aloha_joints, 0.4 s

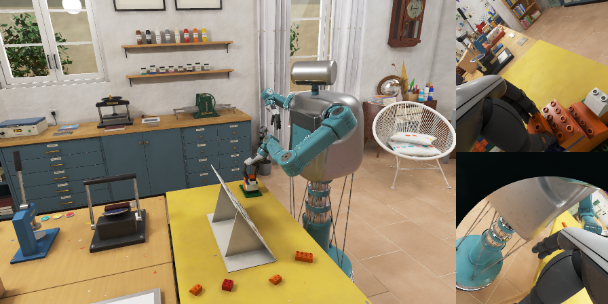R joints -54 41 89 136 129 -115 -74, 102 -398 291, 1 0 -100, 0 100 0, 96, tips 15 -12 123, 21 106 124, 4 106 125. L joints 61 6 -89 107 17 -98 91, 393 -64 109, 2 -4 -100, -100 5 -2, 26, tips 16 -25 124, 21 -66 125, 4 -67 125. Torso joints 336. Base. Camera 853 1319 756, -22 -92 -33, -97 25 -5
[1.061, 0.101, -1.555, 1.872, 0.294, -1.709, 1.596, 0.27, 0.016, -0.025, 0.124, 0.021, -0.066, 0.125, 0.004, -0.067, 0.125, -0.939, 0.709, 1.556, 2.377, 2.253, -2.008, -1.292, 1.00, 0.015, -0.012, 0.123, 0.021, 0.106, 0.124, 0.004, 0.106, 0.125, 0.336, 0.000, 0.000, 0.000]

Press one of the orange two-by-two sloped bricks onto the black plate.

[1.041, 0.103, -1.572, 1.845, 0.274, -1.679, 1.600, 0.11, 0.019, -0.053, 0.115, 0.020, -0.047, 0.118, 0.005, -0.059, 0.122, -0.940, 0.714, 1.553, 2.374, 2.252, -2.006, -1.291, 1.00, 0.015, -0.012, 0.123, 0.021, 0.106, 0.124, 0.004, 0.106, 0.125, 0.336, 0.000, 0.000, 0.000]
